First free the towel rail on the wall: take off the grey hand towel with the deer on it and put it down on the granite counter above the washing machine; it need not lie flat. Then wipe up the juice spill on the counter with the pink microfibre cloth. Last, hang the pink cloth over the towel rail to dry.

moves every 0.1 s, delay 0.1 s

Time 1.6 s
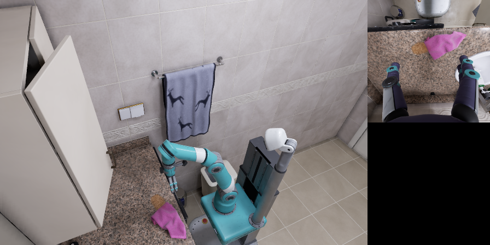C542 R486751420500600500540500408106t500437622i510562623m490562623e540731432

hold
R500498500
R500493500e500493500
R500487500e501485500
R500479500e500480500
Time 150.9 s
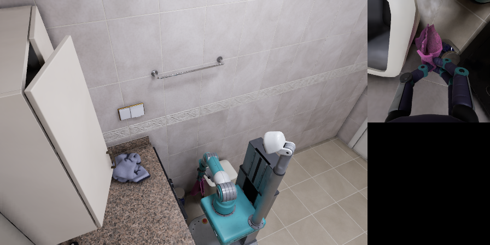C542 R540932546495600504437500422000t500501620i510514621m490512623e550820508

R500478500e500477501
R500475500e500474501
R500478500e500477500
R500482499e500481500
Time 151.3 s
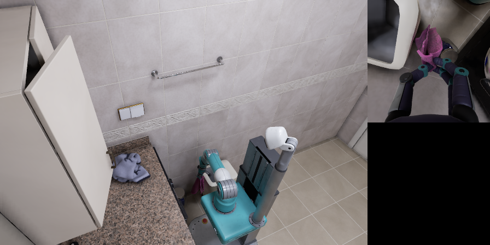C542 R540923546495600504437500422000t500501620i510514621m490512623e550810509

R500483499e500482500
R500483500e500483500
R500483500e500483500
R500484500e500484500
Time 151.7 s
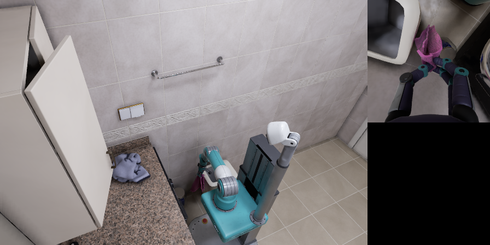C542 R540916545495600504437500422000t500501620i510514621m490512623e550805509

R500484500e500484500
R500484500e500484500
R500485500e500485499
R500483500e500483499
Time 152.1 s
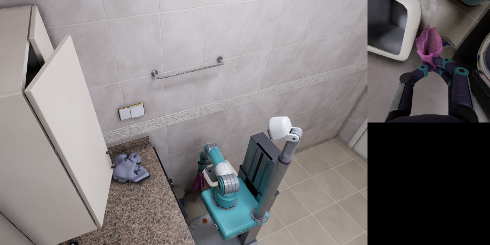C542 R540909545495600504437500422000t500501620i510514621m490512623e550797509

R500480500e500480500
R500480500e500480500
R500480500e500479500
R500482500e500482500
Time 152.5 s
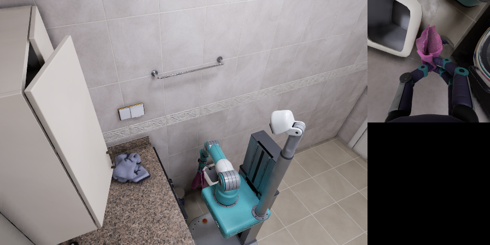C542 R540901545495600504437500422000t500501620i510514621m490512623e550789509

R500482500e500482500
R500482500e500482500
R500483500e500483500
R500486500e500486499
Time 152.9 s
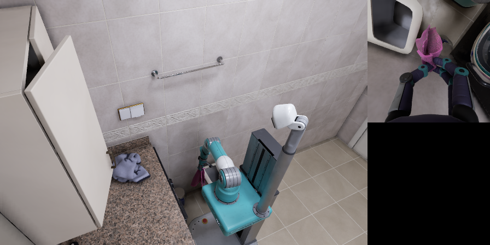C542 R540895545495600504437500422000t500501620i510514621m490512623e550783509

R500490500e501491498
hold
hold
hold
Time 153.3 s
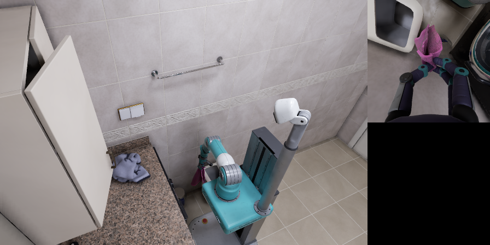C542 R540892545495600504437500422000t500501620i510514621m490512623e550780508

hold
hold
hold
hold
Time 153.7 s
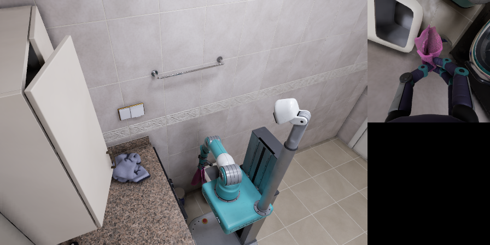C542 R540892545495600504437500422000t500501620i510514621m490512623e550780508

hold
hold
hold
hold
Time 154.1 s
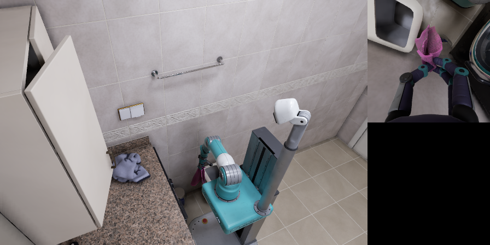C542 R540891545495600504437500422000t500501620i510514621m490512623e550780508

hold
hold
hold
hold
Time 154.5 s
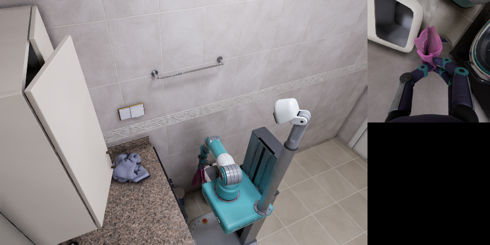C542 R540891545495600504437500422000t500501620i510514621m490512623e550779508

R498488498501502501500
R497475496501505501500
R496461494501508501500
R495452493500509500500
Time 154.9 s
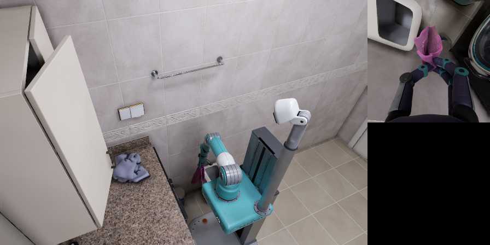C542 R539883544494600506432500426000t500501620i510514621m490512623e549768510

R495445492500510500500
R494442492500511501500
R494441492501512501500
R494441491501512501500
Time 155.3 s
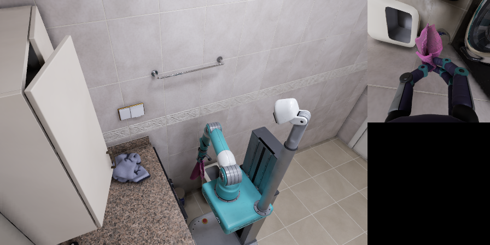C542 R536859541494599508422501438000t500501620i510514620m490512623e547745507

R494441491501511501500
R495441492500511501500
R495441492501510501500
R495442493502509501500
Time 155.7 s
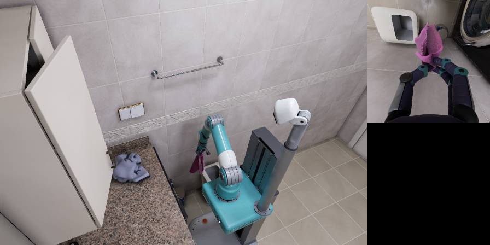C542 R534835537494599511413501450000t500501620i510514620m490511623e548723497

R495441493504508502500
R496441494505508503500
R496441494506507503500
R497442495506506503500
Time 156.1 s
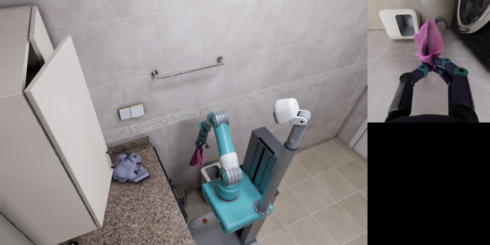C542 R532811535492598519408501460000t500501620i510513620m490511623e551706482

R497442495508504504500
R498442495509503504500
R498441496510503504500
R498441497511502505500
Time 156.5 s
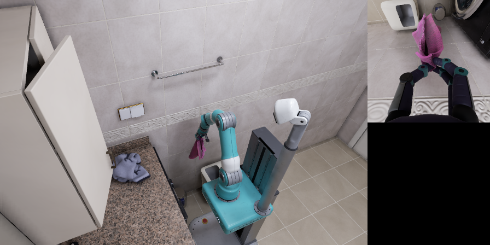C542 R532790533489595530407500464000t500501620i510513620m490511623e555697469

R499442497513501505500
R499442497514500505500
R499442498515500505500
R499442498515500506500
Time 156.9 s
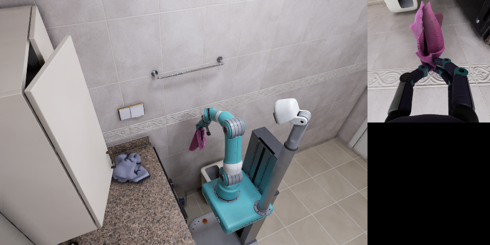C542 R531765532483586547406500466000t500501620i510513620m490511623e561691451

R500442498515500506500
R500442498515499506500
R499442498515499505500
R499442498515500505500
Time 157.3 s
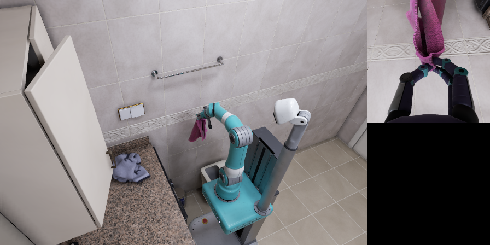C542 R531738532475571566406500465000t500501620i510513620m490511623e567689433

R499442498515500506500m500470483
R499442498515500506500
R499442499515500506500
R498442500515500506500
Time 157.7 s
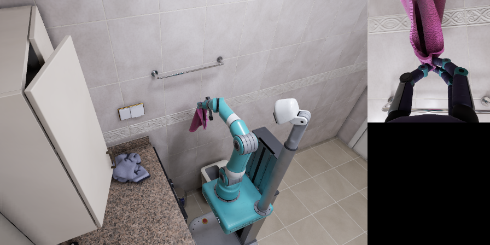C542 R530714531470553579406500465000t500501620i510513620m490511623e570690425

R498442501516500506500
R498443501516499506500
R498443502517499506500
R498442503517500506500
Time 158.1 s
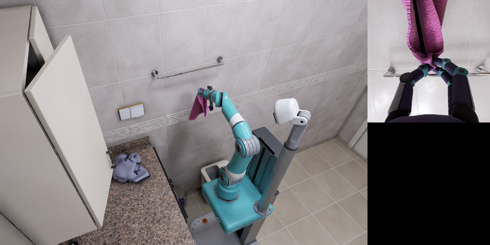C542 R529690532465532588407500464000t500501620i510513620m490511624e571691423

R497442504517500507500
R496443504517500507500
R496443504518500507500
R496443505519499507500
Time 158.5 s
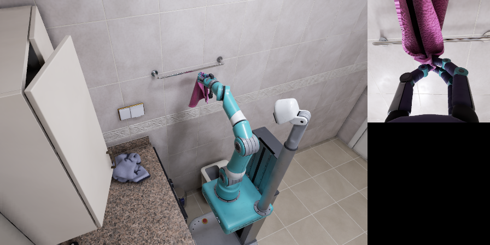C542 R528665533464507593407500464000t500501620i510513620m490511624e570690426

R496443506519499507500
R496444507519500508500
R495443508519500508500
R495443508520499508500
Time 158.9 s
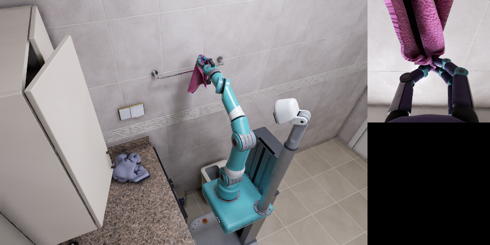C542 R527644535464483592407499463000t500501620i510513620m490511624e568689431

R495443508520499508500
R495444508519500508500
R493447511518500507500
R492455515517500506500
